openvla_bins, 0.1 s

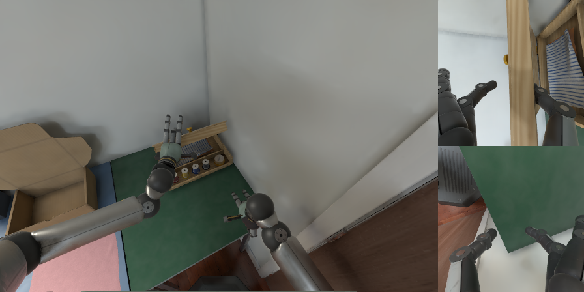R 106 283 710, -3 49 87, -25 -85 47, 50, tips 0 -35 145, 23 103 129, 0 33 146, -23 102 129. L -166 -31 752, 5 -59 80, 0 81 59, 54, tips 0 39 144, 23 -100 131, 0 -33 147, -23 -100 131. Base. Head 0 49. Camera 791, 0 -65 -76

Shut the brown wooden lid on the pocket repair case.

128 128 128 128 128 128 100 128 128 128 128 128 128 128 128 128 128 128 128 131 140 132 126 128 128 156 128 129 128 128 128 128 128 128 128 128 128 128 128 128 128 128 128
